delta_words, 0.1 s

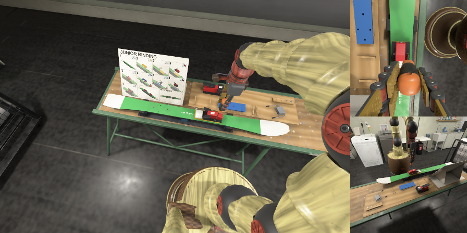R 235 621 391, -1 100 -3, -12 -3 -99, 31. Base. Camera 871, 0 89 46, 100 0 0

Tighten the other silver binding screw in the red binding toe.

R down 2 near 2 cw 29 tipright 1 close 9 B500500500
